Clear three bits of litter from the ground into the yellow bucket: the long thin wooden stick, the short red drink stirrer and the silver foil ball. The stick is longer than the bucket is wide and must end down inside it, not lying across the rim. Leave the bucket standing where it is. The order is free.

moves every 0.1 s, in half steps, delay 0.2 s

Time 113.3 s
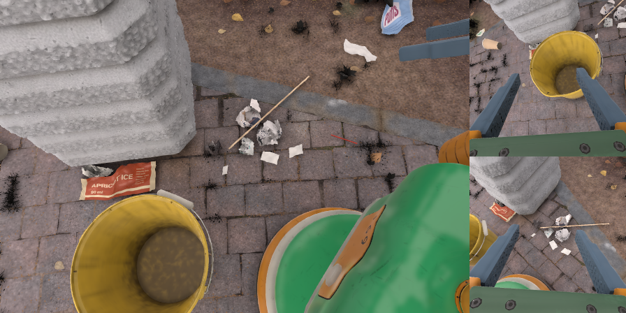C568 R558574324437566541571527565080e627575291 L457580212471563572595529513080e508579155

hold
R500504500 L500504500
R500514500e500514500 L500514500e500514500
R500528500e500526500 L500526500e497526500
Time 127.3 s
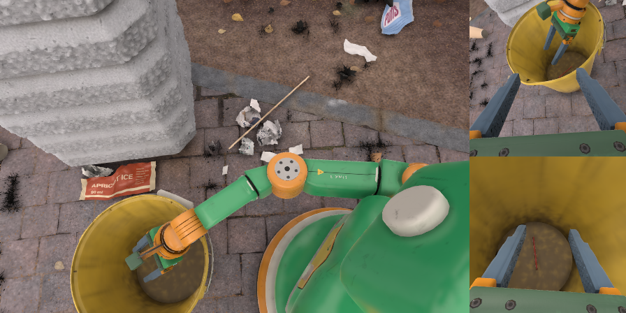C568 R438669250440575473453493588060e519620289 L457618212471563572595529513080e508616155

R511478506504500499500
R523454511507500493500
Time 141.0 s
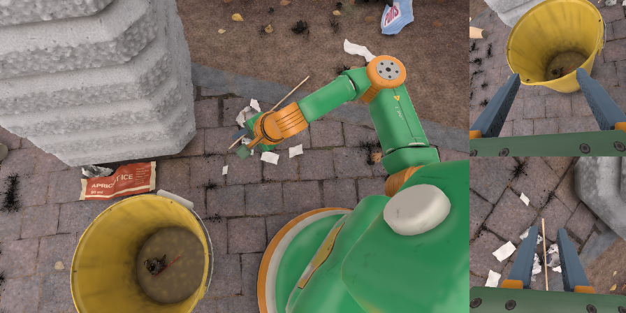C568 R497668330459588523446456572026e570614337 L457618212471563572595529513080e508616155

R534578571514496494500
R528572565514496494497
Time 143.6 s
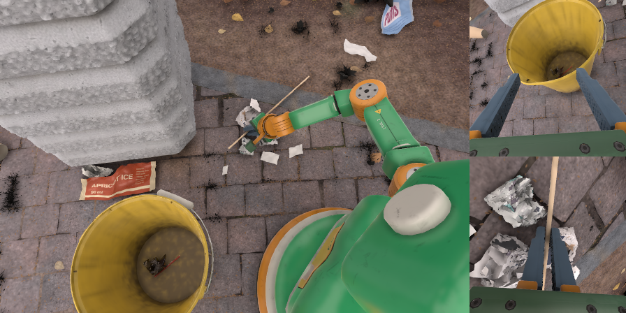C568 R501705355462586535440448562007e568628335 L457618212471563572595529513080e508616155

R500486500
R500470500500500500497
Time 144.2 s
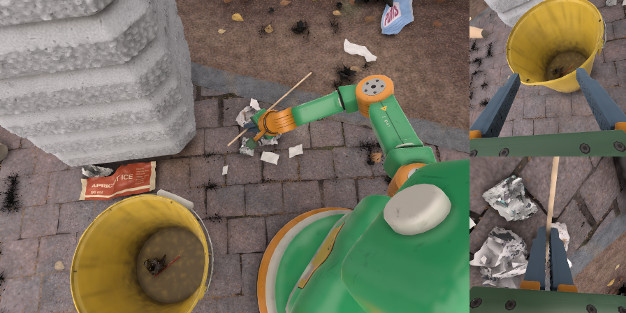C568 R501696355462585536441448561004e570624336 L457618212471563572595529513080e508616155

R500482500e501490501
hold
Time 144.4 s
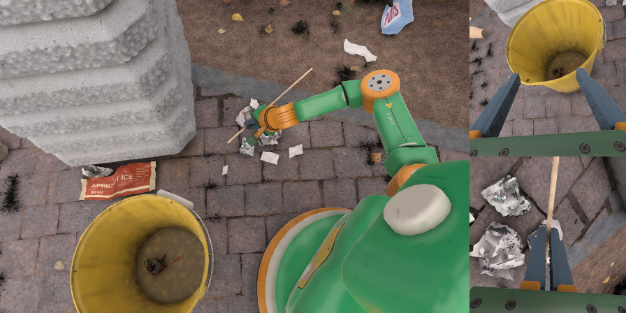C568 R501693355462585535440448561004e571622336 L457618212471563572595529513080e508616155

hold
hold
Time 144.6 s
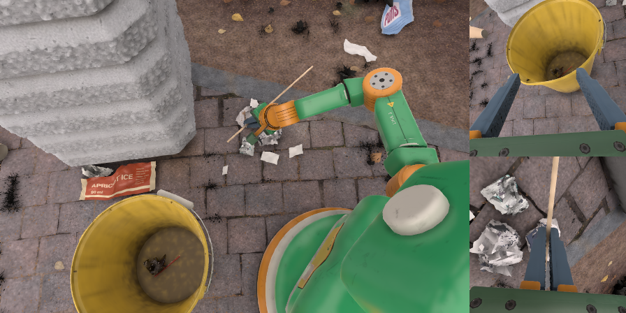C568 R501691355462585535440448561004e571620336 L457618212471563572595529513080e508616155

R489480489494506503500
R475458477489510508500
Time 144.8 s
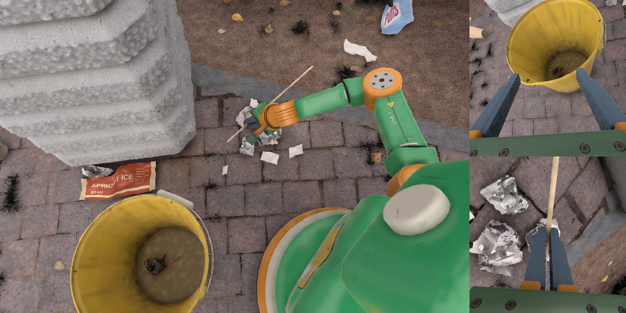C568 R501692355462585535440448561004e571620336 L457618212471563572595529513080e508616155

R463434466484516513500
R456420459479518516500
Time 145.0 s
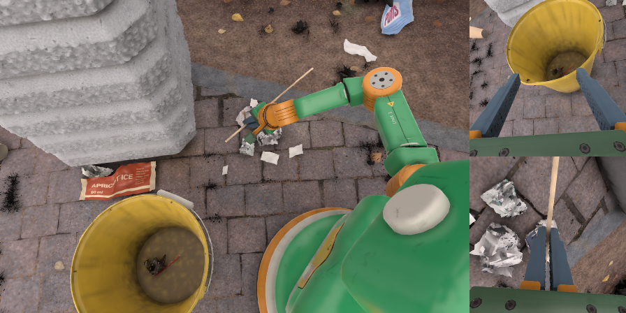C568 R500689354462586534443449564004e571620336 L457618212471563572595529513080e508616155

R453410453476520518500
R453408451476520518500
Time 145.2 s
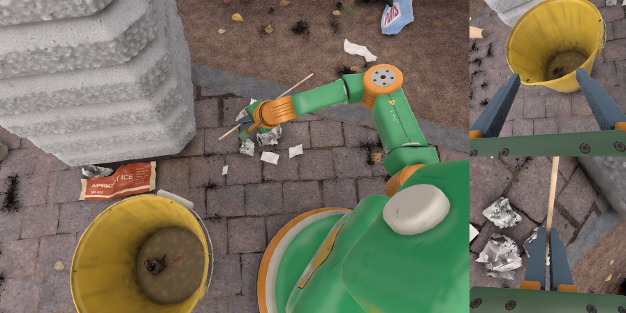C568 R496681350460586531449450571004e569618336 L457618212471563572595529513080e508616155

R455406449476520518500
R458406449475520520500
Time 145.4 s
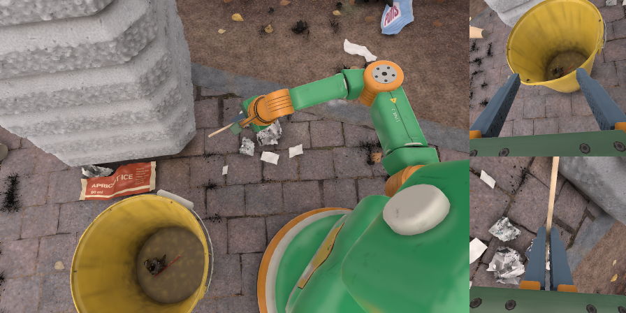C568 R491672345456586527458454578004e567615336 L457618212471563572595529513080e508616155

R459404448473520521500
R459404448472520520500
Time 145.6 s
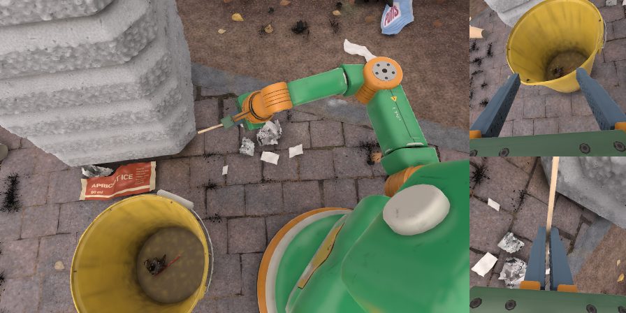C568 R486662340453585523467459585004e565612336 L457618212471563572595529513080e508616155

R460404449472520520500
R460402449469520520500e472462486
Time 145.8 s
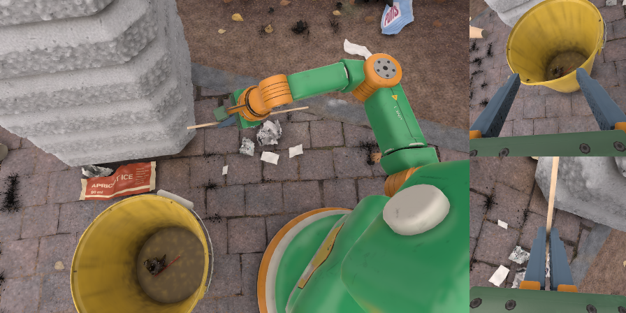C568 R482652334449584519477465591004e562609335 L457618212471563572595529513080e508616155

R459402448467520521500e472460483
R459402448466520520500
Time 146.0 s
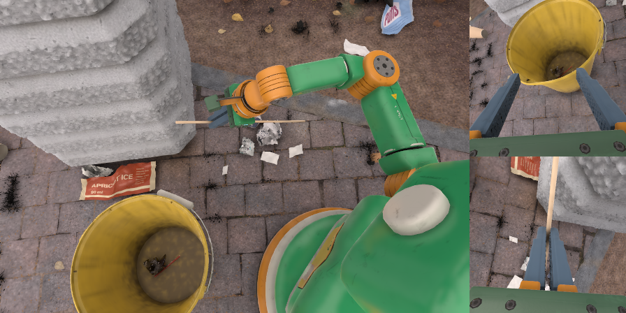C568 R477641329445582514486474595004e559605334 L457618212471563572595529513080e508616155

R458404446463518520500
R456404448462518521500
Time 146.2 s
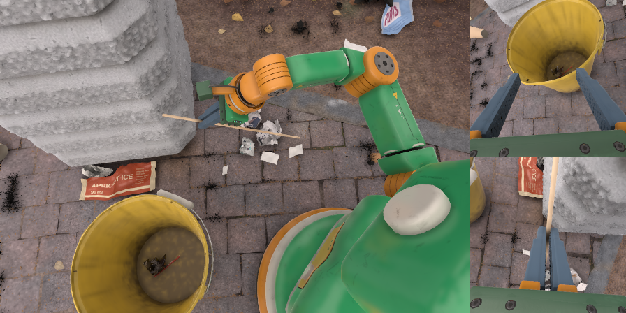C568 R473631323440580509495485599004e556601332 L457618212471563572595529513080e508616155

R455404449459518521500
R453406448458518520500
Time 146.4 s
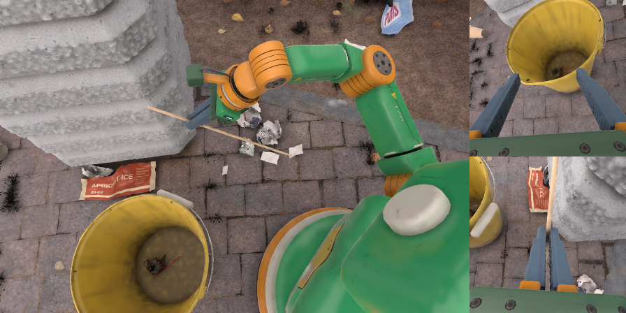C568 R469621318436577503502498600004e552597330 L457618212471563572595529513080e508616155

R452410449456518518500
R450416453455518520500
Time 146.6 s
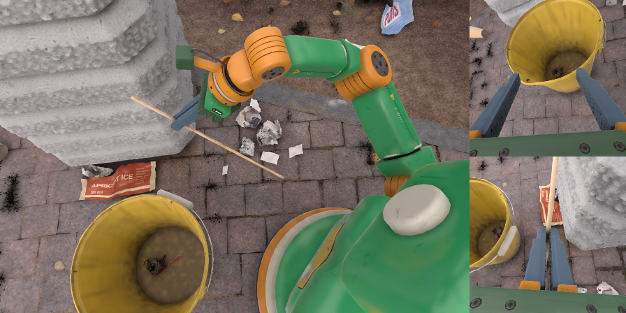C568 R464611312431572496508513599004e549594327 L457618212471563572595529513080e508616155

R446424458455516520500
R443432460455514520500
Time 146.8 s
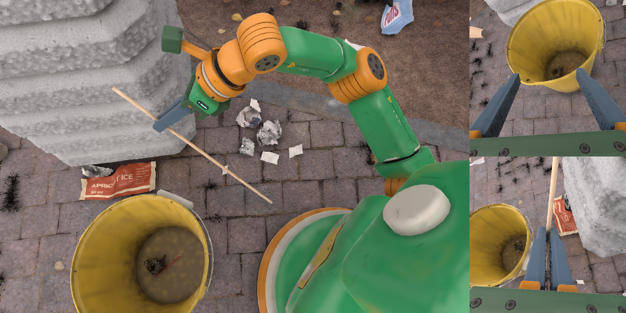C568 R459602307427567490514529595004e545591323 L457618212471563572595529513080e508616155

R439442462453514521500
R435456466455514523500
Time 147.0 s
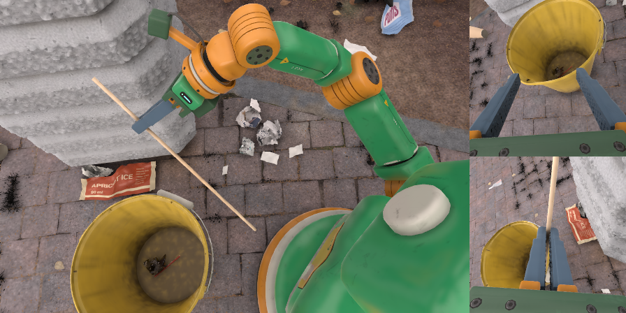C568 R453594302422560483516545588004e542589319 L457618212471563572595529513080e508616155

R429478469460510525500
R426500472467508527500
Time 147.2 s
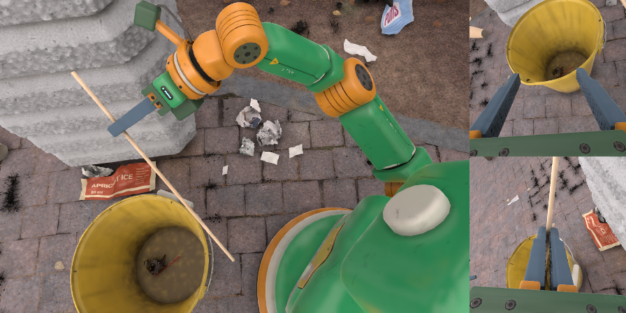C568 R447589298417552478517560578004e538588315 L457618212471563572595529513080e508616155

R429534475480504528500
R436564473494498528500
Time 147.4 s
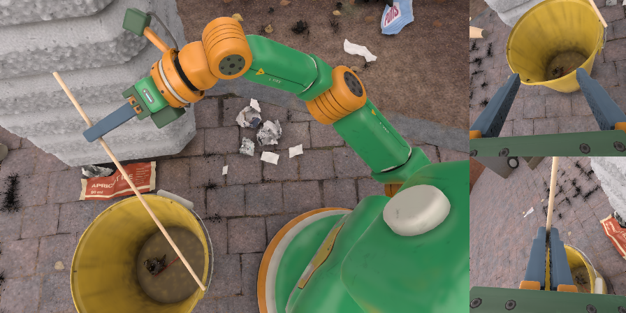C568 R439587294413541474514572568004e535590313 L457618212471563572595529513080e508616155

R450586473510494527500
R463598475520492523500
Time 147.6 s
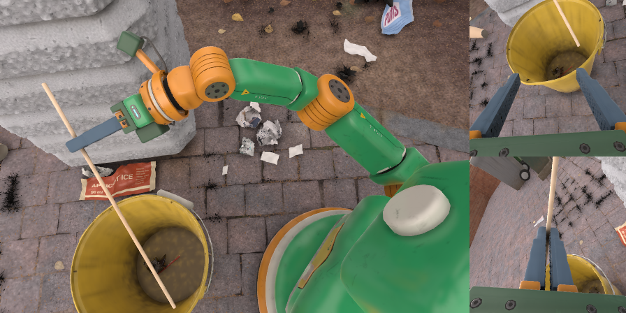C568 R432592291409531473507576564004e532595313 L457618212471563572595529513080e508616155

R476606476528490520500
R483608475534490517500
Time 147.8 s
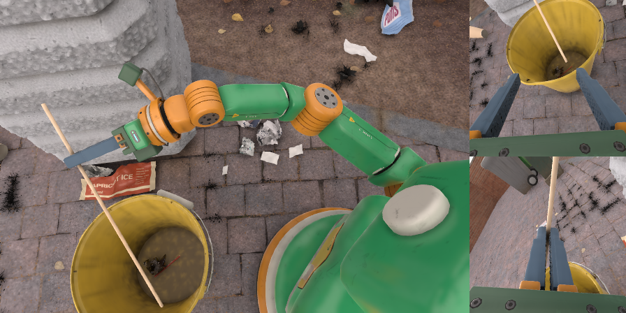C568 R427601288407524472498574568004e530602314 L457618212471563572595529513080e508616155

R490602476535490513500
R494592477534490508500
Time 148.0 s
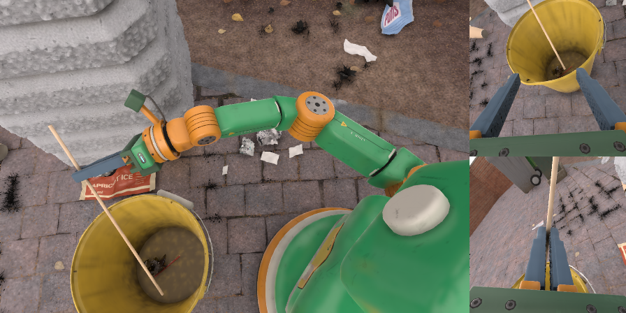C568 R424615284407519470489563577004e529613315 L457618212471563572595529513080e508616155

R499572482527492507500
R501550487520494506540
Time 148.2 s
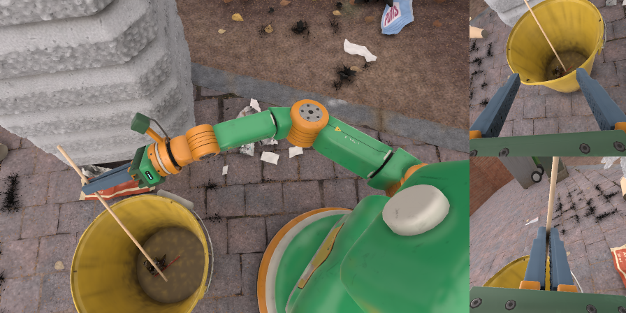C568 R424623282407519469484555582004e529615315 L457618212471563572595529513080e508616155

R503526494511496503540
R501508499504498499540
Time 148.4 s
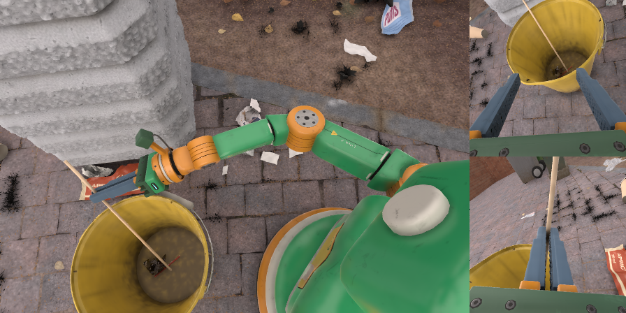C568 R424630280407519468481547586004e528619314 L457618212471563572595529513080e508616155

R500498500500500500528
hold
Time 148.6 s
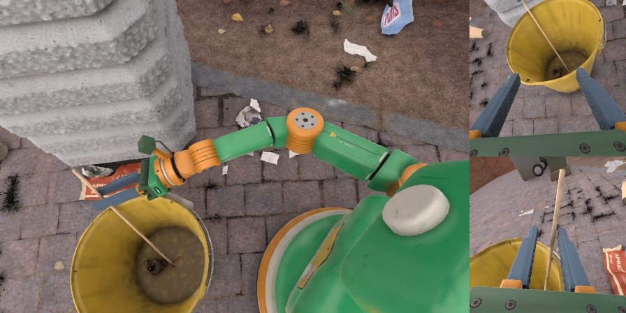C568 R424632280407520468479544588038e528621313 L457618212471563572595529513080e508616155

R503500500
R503498503499500499517
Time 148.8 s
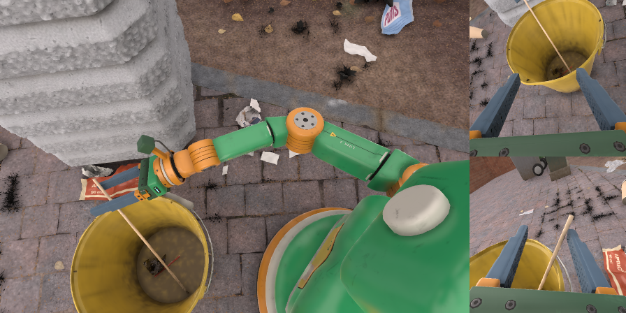C568 R424632280407520468479544587055e528621313 L457618212471563572595529513080e508616155

R506496517
R514490531500500500508e513482521
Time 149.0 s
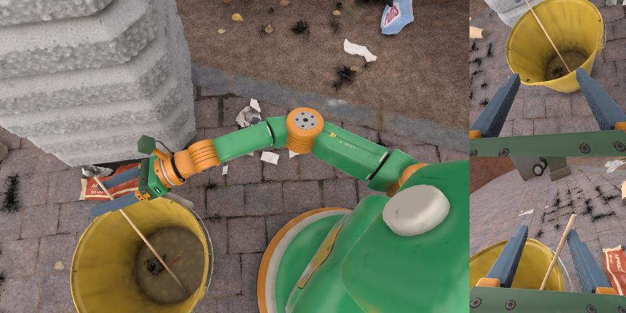C568 R424632280407520468479544587072e528621313 L457618212471563572595529513080e508616155

R535480541e533484541
R557470540e552486555
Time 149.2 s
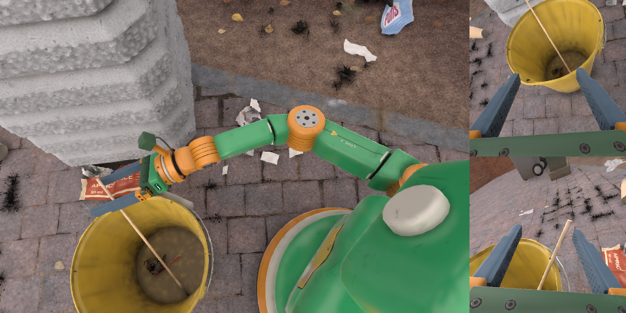C568 R424632282408520468480544587080e529620314 L457618212471563572595529513080e508616155

R571466534
R572466527
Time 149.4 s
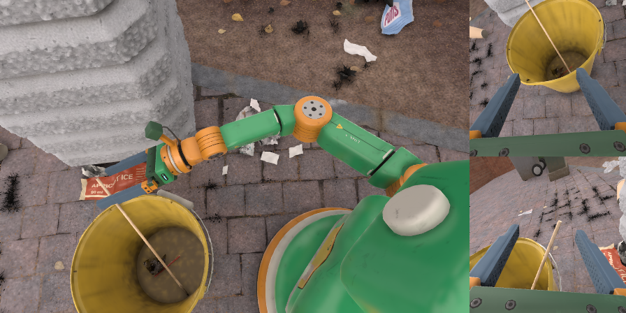C568 R429629287407520468480544587080e532618318 L457618212471563572595529513080e508616155

R558474518
R541482510
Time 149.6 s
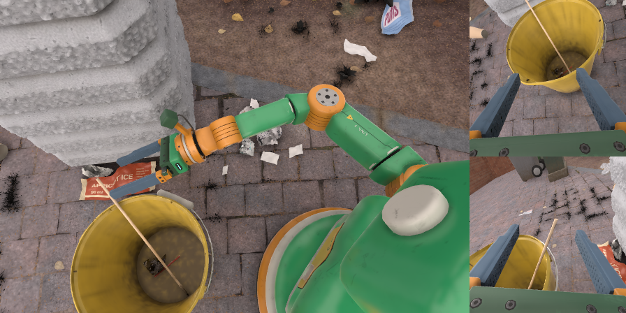C568 R438625291407520468480544587080e542617327 L457618212471563572595529513080e508616155

R521490504
hold
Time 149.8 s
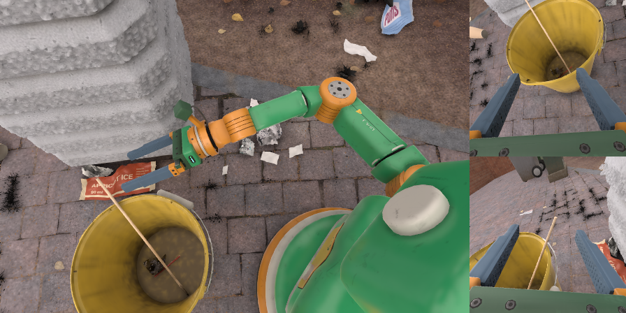C568 R442623292407520468480544587080e544617328 L457618212471563572595529513080e508616155

hold
R501500499501500501500
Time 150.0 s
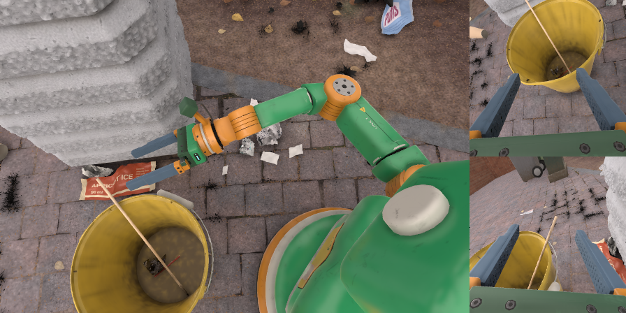C568 R443623293407520468480544587080e546617330 L457618212471563572595529513080e508616155

hold
hold
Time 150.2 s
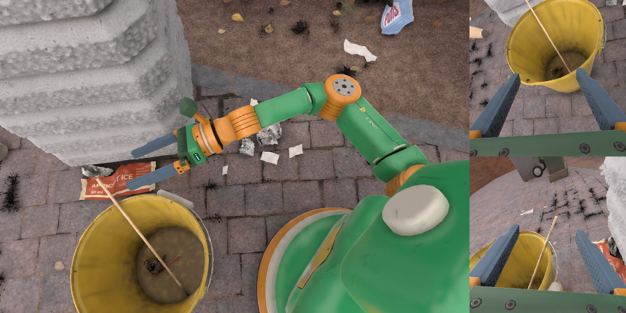C568 R443623293407520468480544587080e546616330 L457618212471563572595529513080e508616155

hold
hold
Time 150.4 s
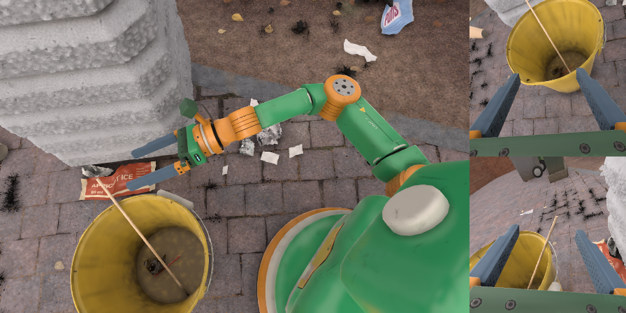C568 R443623292407520468479544587080e546617330 L457618212471563572595529513080e508616155

hold
hold
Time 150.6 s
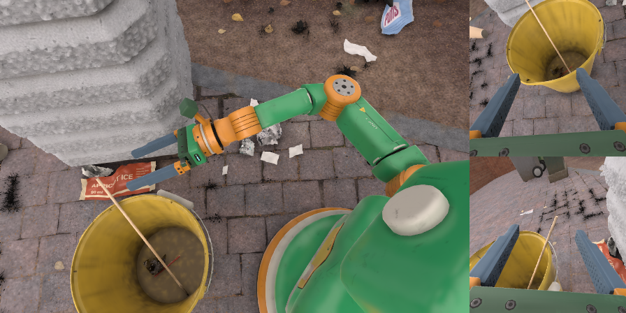C568 R443623292407520468479544587080e546617330 L457618212471563572595529513080e508616155

hold
hold
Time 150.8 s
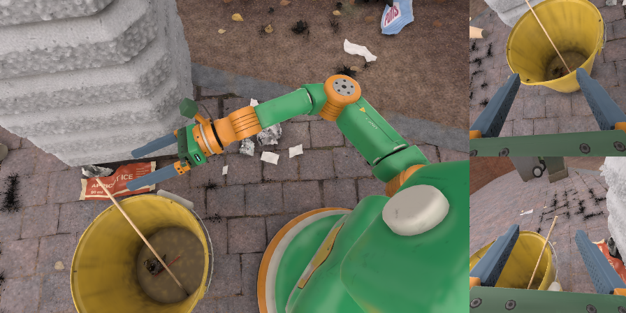C568 R443623292407520468479544587080e546617330 L457618212471563572595529513080e508616155

hold
hold
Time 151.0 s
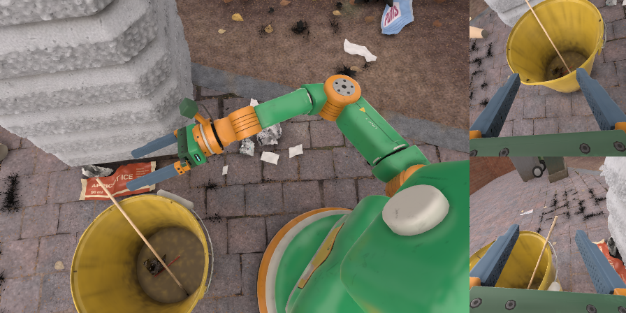C568 R443623292407520468479544587080e546617330 L457618212471563572595529513080e508616155

done
